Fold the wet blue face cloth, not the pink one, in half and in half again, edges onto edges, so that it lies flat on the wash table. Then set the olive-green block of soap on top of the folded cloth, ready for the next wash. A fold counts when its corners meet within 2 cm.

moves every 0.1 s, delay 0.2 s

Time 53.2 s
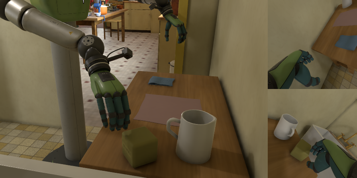C523 R490578383510597478543476413044t515517625i521578625m504574625r487576622l472576610e401511452 L555561567500600500427500568063t515492624i521415625m504415625r487414622l472412609e518509668

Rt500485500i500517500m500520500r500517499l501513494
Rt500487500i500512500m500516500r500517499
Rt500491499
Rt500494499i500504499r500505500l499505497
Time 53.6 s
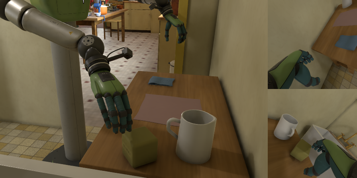C523 R490578383510597478543476413089t515496625i521600626m504600626r487599622l473596606e401511452 L555561567500600500427500568063t515492624i521415625m504415625r487414622l472412609e518509668

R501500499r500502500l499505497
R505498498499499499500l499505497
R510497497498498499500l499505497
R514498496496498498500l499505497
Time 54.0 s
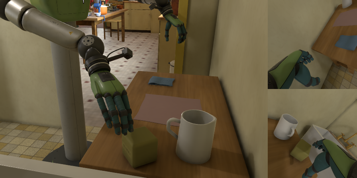C523 R490578383511597478543476413096t515488623i521606624m504606626r488607622l473599605e402511453 L555561567500600500427500568063t515492624i521415625m504415625r487414622l472412609e518509668

R518500495496498497500l499505497
R517504495496498498500
R515506496496498498500
R511507497497498499500
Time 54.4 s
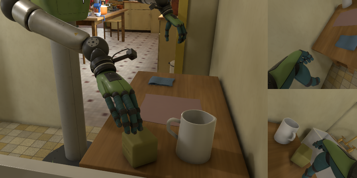C523 R497578381514595474545470416096t515488623i521606624m504606626r488607622l473601604e410513456 L555561567500600500427500568063t515492624i521415625m504415625r487414622l472412609e518509668

R508506497498499499500
hold
hold
hold
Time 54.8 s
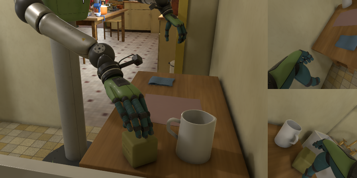C523 R502581380516594471547466418096t515488623i521606624m504606626r488607622l473601604e416515460 L555561567500600500427500568063t515492624i521415625m504415625r487414622l472412609e518509668

R500506500
R500512501
R500515501
R500514500
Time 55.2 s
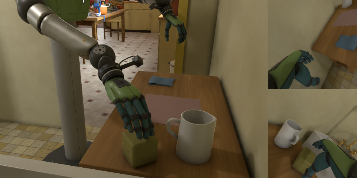C523 R501582380516594470547466418096t515488623i521606624m504606626r488607622l473601604e418516461 L555561567500600500427500568063t515492624i521415625m504415625r487414622l472412609e518509668

R500512500
R500509501
R499505502
R499504504502501501500
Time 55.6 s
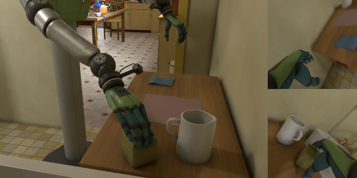C523 R501588380517594470546466418096t515488623i521607624m504606626r488607622l473601604e422518465 L555561567500600500427500568063t515492624i521415625m504415625r487414622l472412609e518509668

R498503506503501502500
R498503509504502503500i500494502
R497504512506503503500
R497505515507503504500i501491503
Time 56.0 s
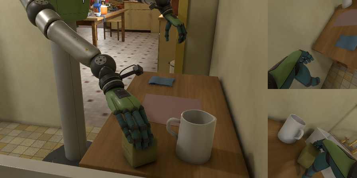C523 R501589381515595472546469417096t515488623i521611622m504607625r487608621l473601604e420518464 L555561567500600500427500568063t515492624i521415625m504415625r487414622l472412609e518509668

R497506517507503504500i501490504m500498500r500498501
R496507517508503504500r500497501
R496507516507502504500i500488504
R495508515506502504500i500484505m500498500r500497501
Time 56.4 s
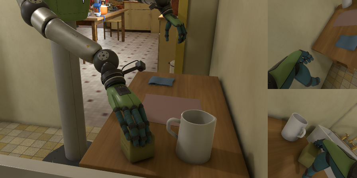C523 R500589387510597480542477412096t515488623i521613621m504607625r487609621l473601604e417517461 L555561567500600500427500568063t515492624i521415625m504415625r487414622l472412609e518509668

R495509514i500483506r500497501e493499495
R495508511i501486505
R496509508i501484506m500498501r500497501
R497509506i501481506
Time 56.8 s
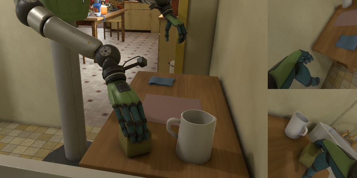C523 R499588391508598484541482410096t515488623i521612621m504607625r487607622l473602604e413516459 L555561567500600500427500568063t515492624i521415625m504415625r487414622l472412609e518509668

Ri500479506
Ri500478506
Ri500479506m501500500
Ri500479506m500501500r500501499
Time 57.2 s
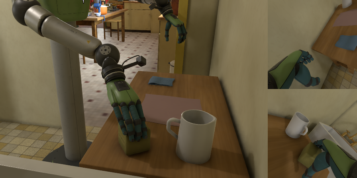C523 R498588392508598484540482410096t515488623i521609623m504605626r487605622l473602604e413516459 L555561567500600500427500568063t515492624i521415625m504415625r487414622l472412609e518509668

Ri500480505r500502499
Ri500480505
R498510504
R499506501501500501500i500483504
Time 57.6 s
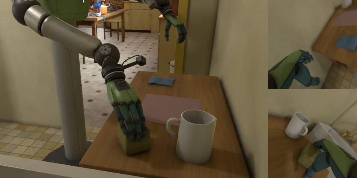C523 R499588392508598484540482410096t515488623i521607624m504606626r487606622l473602604e413516458 L555561567500600500427500568063t515492624i521415625m504415625r487414622l472412609e518509668

R502501498
R506503496501502501500i500487503
R508506497501503502500t500502501i499489502m500499499r500498500l499501500
R506508499i500492502
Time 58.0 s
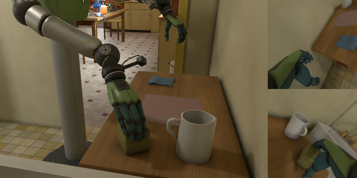C523 R499587390508598483540481410096t515488623i521598626m504606626r487607621l473602603e416516460 L555561567500600500427500568063t515492624i521415625m504415625r487414622l472412609e518509668

R502508501i500494501m500499500
Ri500495501
R499504501i500496500
Rt500504501i500501500m500497500r500497500
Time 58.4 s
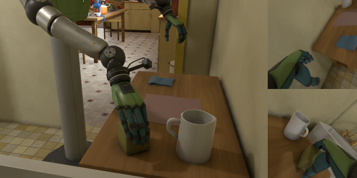C523 R501590390506598484538483409094t515490624i521593627m504605625r487605622l472603603e421517464 L555561567500600500427500568063t515492624i521415625m504415625r487414622l472412609e518509668

Rt500507501i500507499m500495500r500495500l500498501
R500501501i500507499r500495500
Rt500504500i500505499m500495500r500495500
Rt500503500i500503499m500495500r500495500
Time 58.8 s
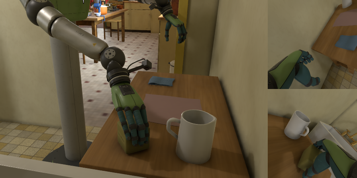C523 R501591390506599484538483409089t515495625i521599626m504601625r487601621l472602604e421517464 L555561567500600500427500568063t515492624i521415625m504415625r487414622l472412609e518509668

Rt500503500i500503499m500495500r500495500
Rt500503500m500495500r500495500l500503498
Rt500503500m500495500r500495500
Rt500503500m500495500r500495500
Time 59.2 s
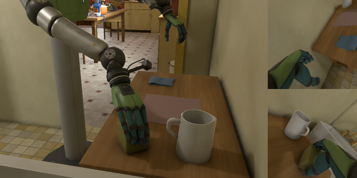C523 R501591390506599484538483409084t515500625i521602626m504595625r488594621l472601604e422517464 L555561567500600500427500568063t515492624i521415625m504415625r487414622l472412609e518509668

Rt500503500m500495500r500495500
Rt500498500m500495500r500495500
Rm500495500r500495500
Rm500495500r500499500
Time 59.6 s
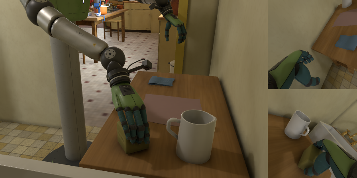C523 R501591390506599484538483409079t515502625i521602625m504589625r488588621l472604602e422517464 L555561567500600500427500568063t515492624i521415625m504415625r487414622l472412609e518509668

Rt500498500m500495500
Rt500504500i500499500m500499499r500503500
Rt501519500i499492502m500496499
Rt501533498i499485503m500492499l500499501
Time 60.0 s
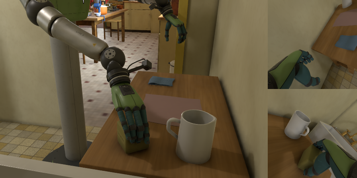C523 R501591390506599484538483409079t515499625i521602625m504584626r488586621l472604602e422517464 L555561567500600500427500568063t515492624i521415625m504415625r487414622l472412609e518509668

Rt502536497i499485503m500490499r500499500
R500500500t502536496i500484502m500488498r500495500
R499495501i500486502m500488498
R499489503m500487498r500498500
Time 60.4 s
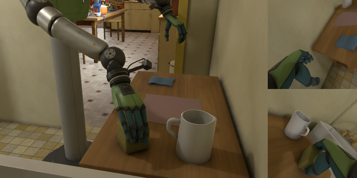C523 R501590390506599484538483409072t514504625i521596627m504584625r488588621l471603603e422517464 L555561567500600500427500568063t515492624i521415625m504415625r487414622l472412609e518509668

R498481503t502536495i500492501r500502500
R498476505
R498475505
R499479504t501534495i500490501r500497500
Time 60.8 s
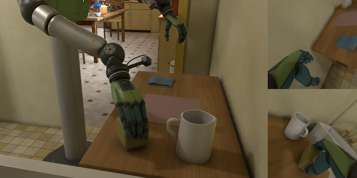C523 R501585391506599484538483409070t515505625i521593627m504585625r487587621l472603603e415514459 L555561567500600500427500568063t515492624i521415625m504415625r487414622l472412609e518509668

R499488502
hold
Rt501534495i500492501m500486497r500500501
hold
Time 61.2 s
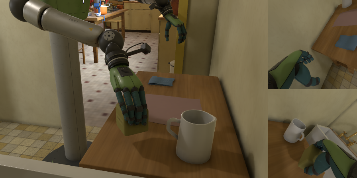C523 R500578393506598484538483409069t515505625i521592627m504585625r487587622l472603603e412512456 L555561567500600500427500568063t515492624i521415625m504415625r487414622l472412609e518509668

R501498503r500498500e500496499
R503498511500498500500r500496499e496496497
R505498522500495500500e491499495
R508499533500492500500r500501500e488500495
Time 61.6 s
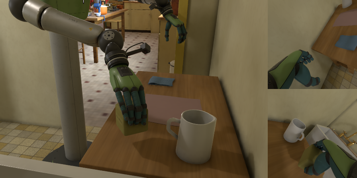C523 R500578394506598484538483409069t515505625i520592627m504585625r487587622l472603603e411511456 L555561567500600500427500568063t515492624i521415625m504415625r487414622l472412609e518509668

R511498542500489500500e489500495
R512497548501488500500e491500496
R512497548501488500500t500534495m501486498r500497500e494501498
R513497551500488500500e497501499
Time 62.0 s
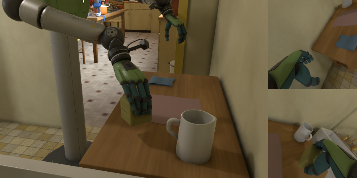C523 R505577409509598485550482415069t516505625i520592627m504585625r487587622l472603603e406511454 L555561567499600500427500568063t515492624i521415625m504415625r487414622l472412609e518509668

R513497551500487500500e500501500
R513497549501488500500r500499500e502501501
R513498551501487501500e505501502
R513498550500487501500e507501503
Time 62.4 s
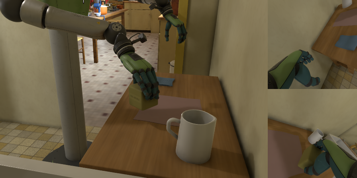C523 R511576431511598487565482426069t515505625i520592627m504585625r487587622l472603603e406512454 L555561567500600500427500568063t515492624i521415625m504415625r487414622l472412609e518509668

R513498550500488500500e509502504
R513499549500488500500e510503505
R513500550501488500500e512503507
R513501550501488500500e514503508
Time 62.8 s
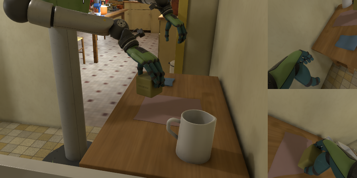C523 R517576453513598489578483440069t515505625i520592627m504585625r487587622l472603603e410513456 L555561567500600500427500568063t515492624i521415625m504415625r487414622l472412609e518509668

R512502550500487500500e515504509
R513503550500487500500e517504511
R513502550500488500500e518504512
R513502550500488500500t499534495i501493501r500498500e519504513
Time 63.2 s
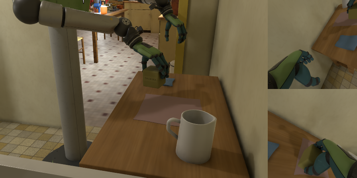C523 R523577475515599492588483456069t515505625i520592627m504585625r487587622l472603603e416515460 L555561567500600500427500568063t515492624i521415625m504415625r487414622l472412609e518509668

R513503550500488500500e520504515
R513502549500491500500e521505518
R513503549500494500500e523506521
R510509540500497500500e519509521
